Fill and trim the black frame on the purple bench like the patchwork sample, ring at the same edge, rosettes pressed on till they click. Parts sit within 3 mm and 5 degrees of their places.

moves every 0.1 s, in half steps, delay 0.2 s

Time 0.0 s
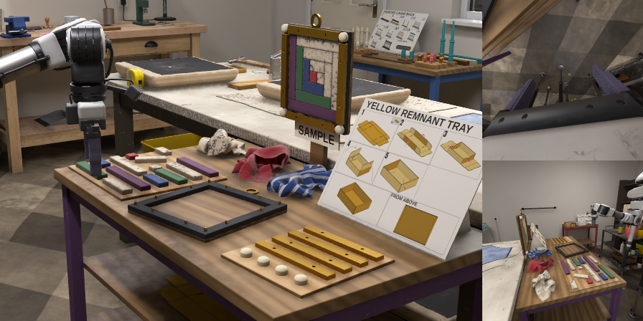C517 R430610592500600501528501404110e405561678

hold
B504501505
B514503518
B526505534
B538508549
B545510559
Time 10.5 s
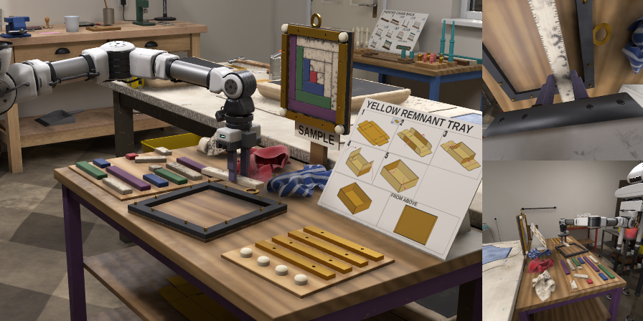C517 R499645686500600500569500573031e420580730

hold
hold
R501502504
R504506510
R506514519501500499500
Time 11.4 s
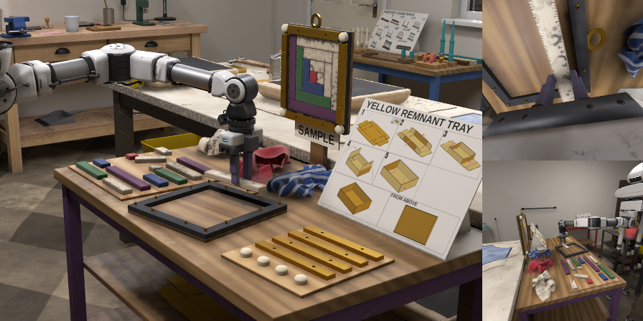C517 R501649691500600500569500573031e420581730

R501530507
R500520503501500499500
R501512501
R500510500
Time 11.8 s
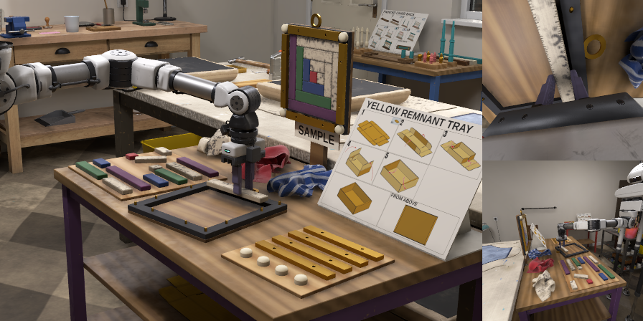C517 R502657694500600501569500573031e421585730

R500512500
R503512500
R506510500
R507508499
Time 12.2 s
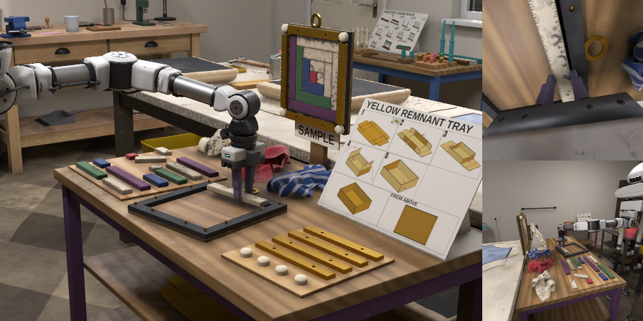C517 R502659694500600501569499573031e421586730

R507504499
R506502500
R501500501500500500510
R500500500500500500507
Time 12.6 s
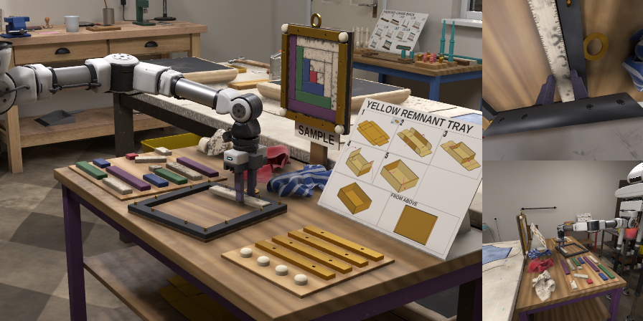C517 R503661694500600501569499573031e422588729

hold
hold
hold
hold
hold
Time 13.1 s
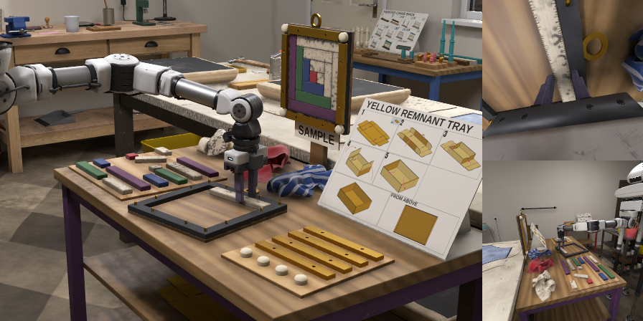C517 R503661694500600501569499573038e422588729

hold
R500492500
R500482503
R495468510
R488456519500502500500
R473454538500504500500
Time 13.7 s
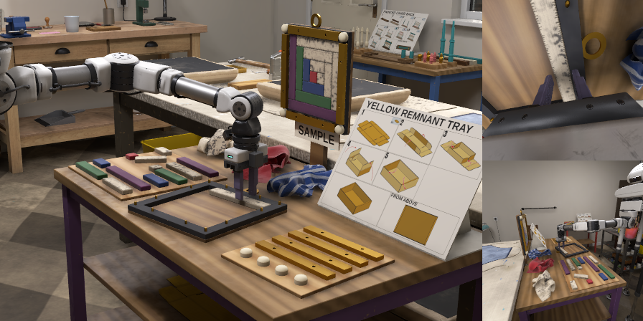C517 R503659694500600501569499573038e422587729

R459458559499504501500
R447466575499506501500
R442474585500508500500
R439484588500510500500
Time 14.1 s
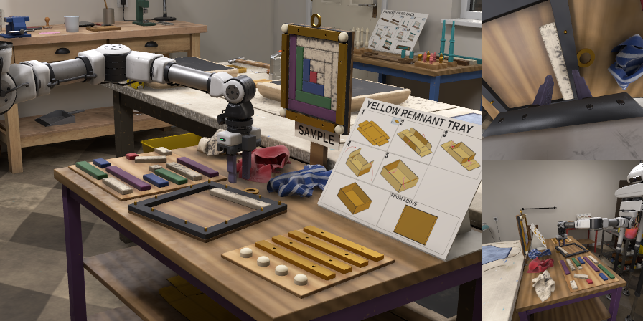C517 R498650702500600501570499571038e415581736

R437490589500510500500
R437496589499510501500
R439502590499510501500
R439508588500510500500
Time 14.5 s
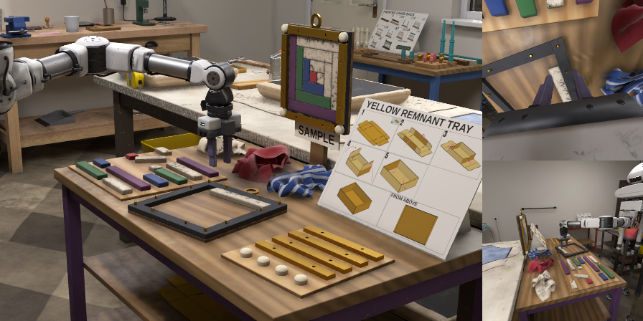C517 R484646721500600501575499566038e398578747

R439512588500508500500
R442516582499508501500
R448520574500506500500
R457522560500504500500
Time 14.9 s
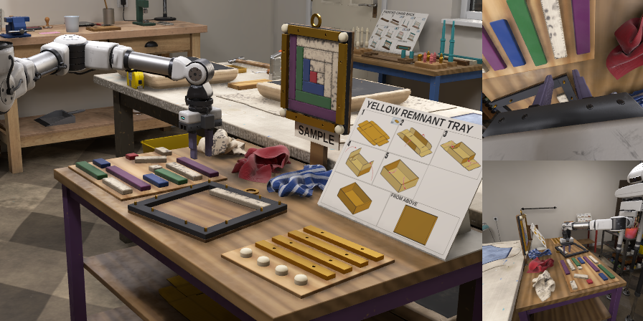C517 R471647741500600500580499560038e382579755

R468522545
R481520530500502500500e483516505
R491516517e494514503
R495508507e499508501
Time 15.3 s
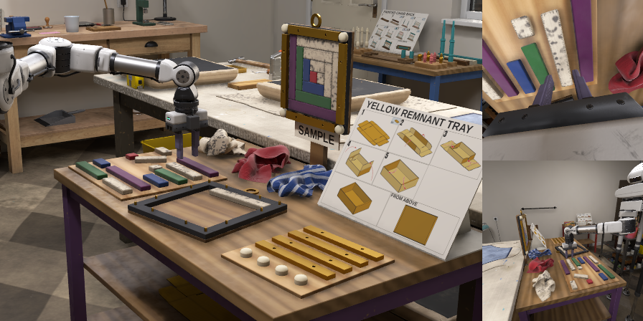C517 R461651754500600500582500557038e371581757

hold
hold
hold
hold
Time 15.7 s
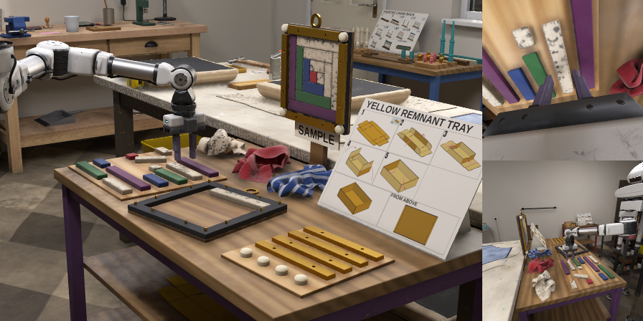C517 R460653756500600500582500557038e370583758

R500504500
R500510500501500501500
R499522499
R500530497
R500530500
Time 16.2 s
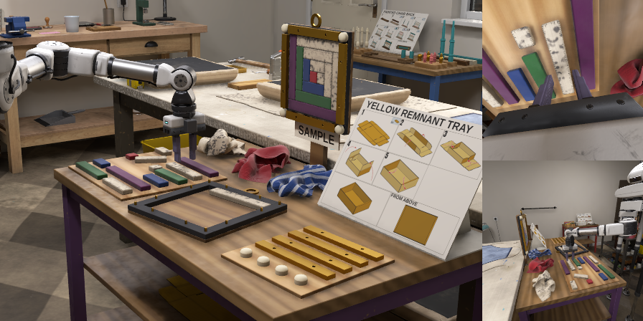C517 R459654756500600500582500557038e370583758

R500524500
R500516500
R500510500
R500506500
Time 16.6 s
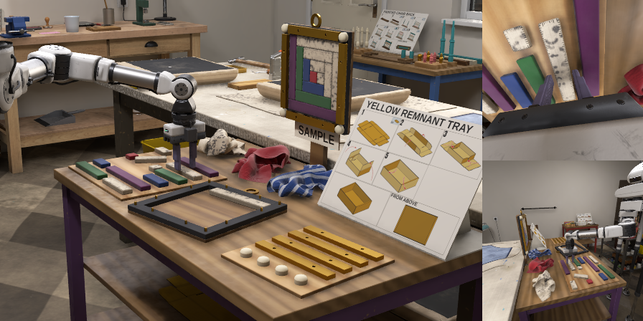C517 R459661756499600500582500557038e371586758

hold
hold
R500500500500498500462
hold
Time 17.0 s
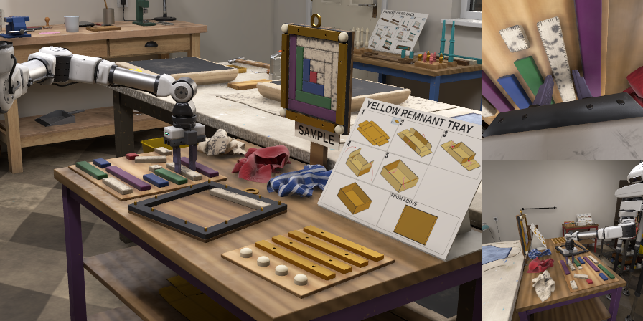C517 R459662756500600500582500557038e371587758

hold
hold
hold
hold
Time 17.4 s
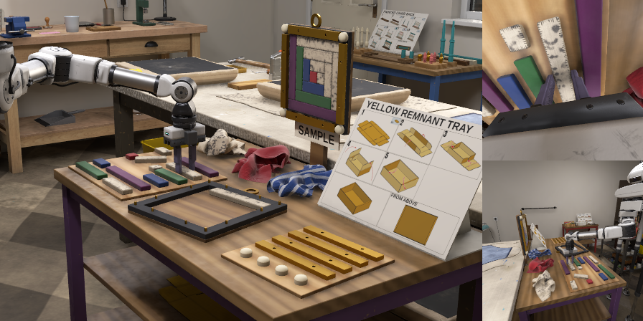C517 R459662756500600500582500558031e371587758

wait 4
R500492500
R501482499
R502468493500502500500
R504458483500504500500
R510454461500512500500
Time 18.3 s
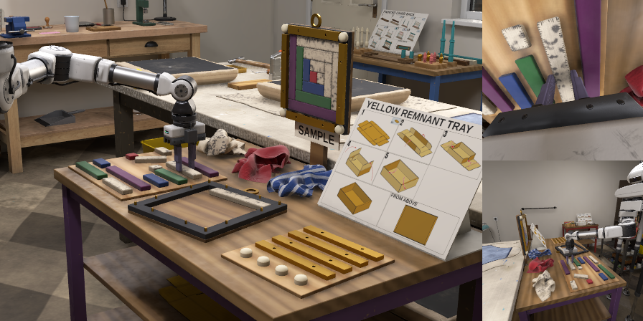C517 R459661756500600500582500558031e371586758

R519456437500520500500
R524464422500528500500
R526474415500534500500
R524482416500536500500
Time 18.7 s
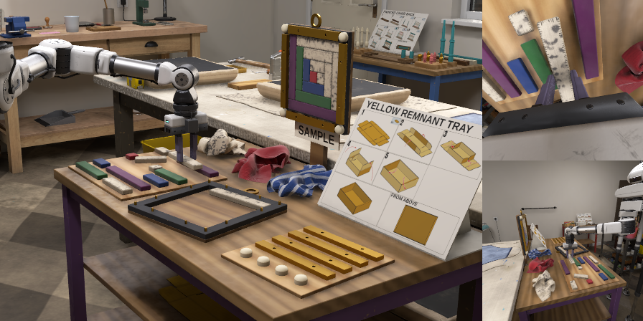C517 R462651748500600501587500550031e373581757

R521488422500536500500
R519492426500536500500
R521494427500536500500
R521494430499536499500
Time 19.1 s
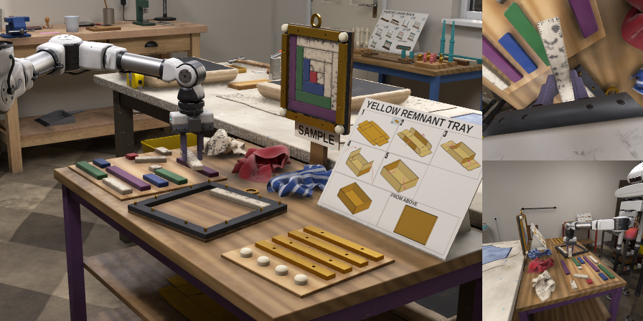C517 R466647732500600501596500529031e381578755

R520496433497536500500
R519498434499536501500
R519500432500536500500
R519502432500536500500
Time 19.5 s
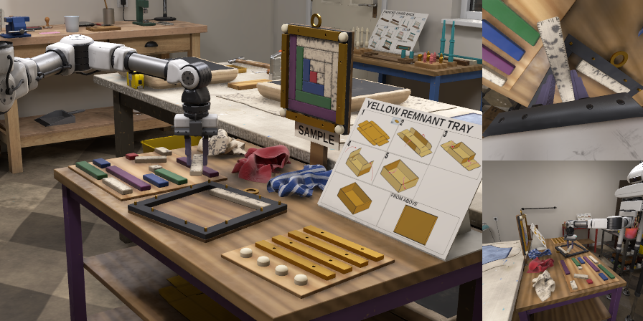C517 R471646716500600501600500502031e390578752

R519502432500536500500
R521504430499536499500
R521506427499536499500
R521508422500536500500
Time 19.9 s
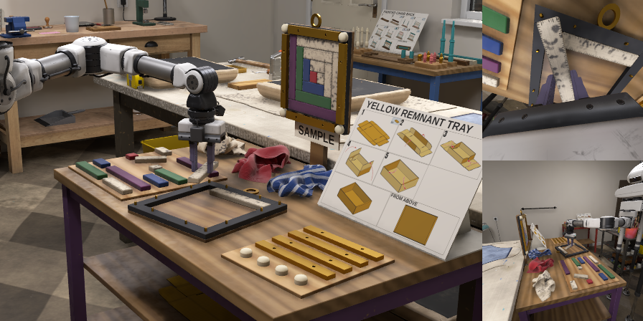C517 R475646701500600500597500474031e400579747

R521512419500534500500
R523516418500532500500
R522518420500528500500
R519518434499522499500
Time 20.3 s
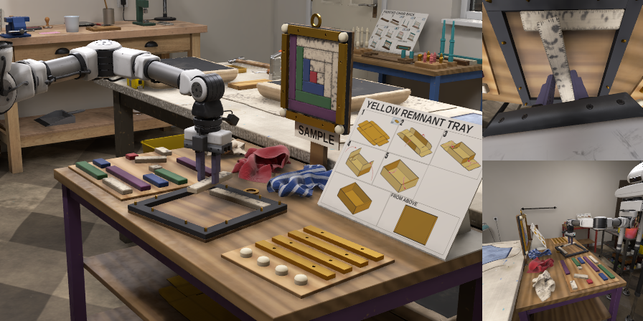C517 R480647685500600500586500449031e411580739

R514520450499514499500e531518469
R509516468500508500500e521516478
R505512482
R502506493
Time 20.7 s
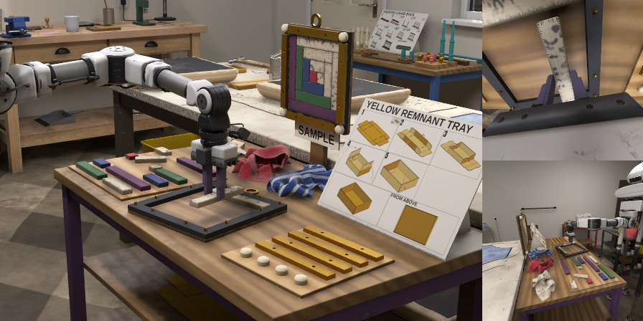C517 R485652668500600500574500432031e420584730

hold
hold
hold
hold
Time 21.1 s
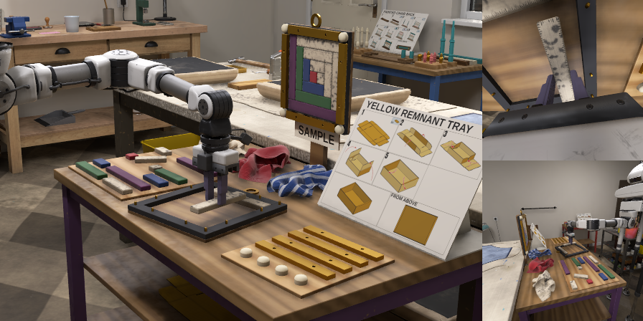C517 R485653666500600500573500431031e422585729

R507500499
R514502498
R524506497
R531510499501500499500
R530514500
R523516498
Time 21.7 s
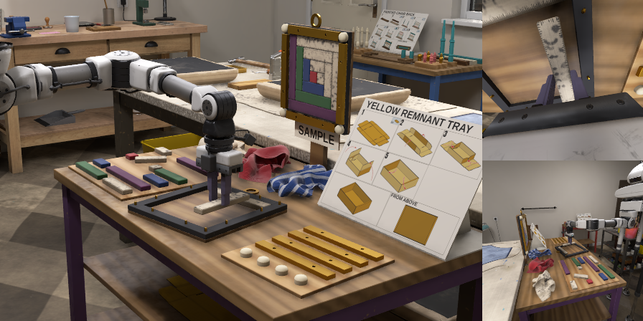C517 R489654665500600500573500432031e424585727

R513514499
R504512499
R501512499
R500512500
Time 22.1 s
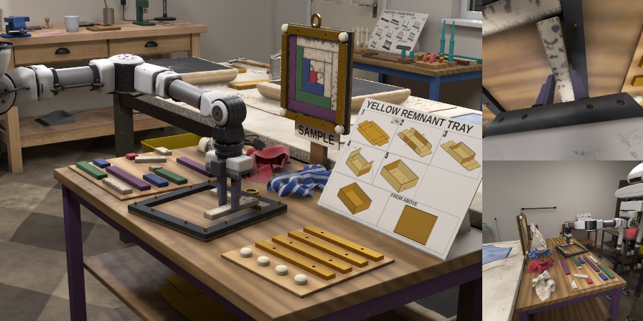C517 R494657665500600500573500432031e426587724

R503510500
R506510500
R508508500
R508504500
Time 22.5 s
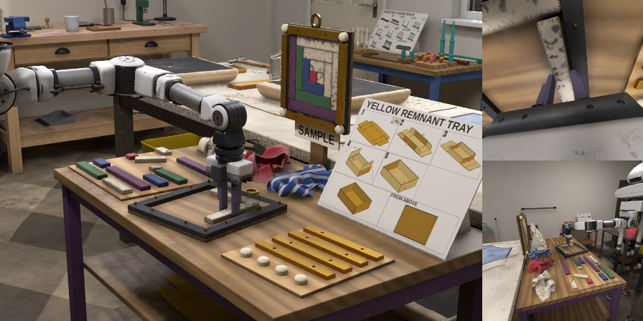C517 R494659665500600501573500431031e426589723

hold
R501500501501500501510
R500500500501500501507
R500500500500500500500
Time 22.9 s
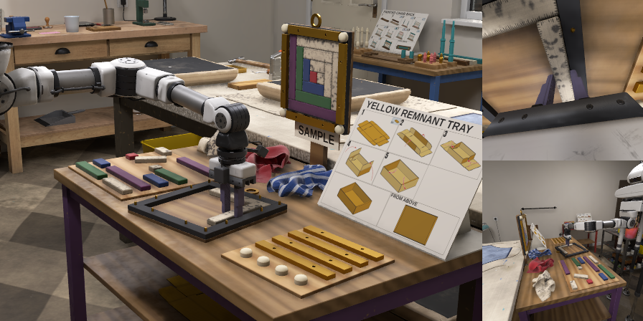C517 R495661665500600500573500432031e427589722

R500500500
hold
hold
hold
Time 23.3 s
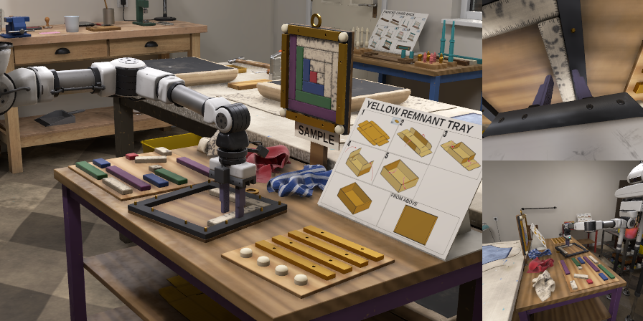C517 R495661665500600501573501432038e427589722

hold
R500492500
R499482501
R493470507500498500500
R481460515500496500500
R462456529500488500500
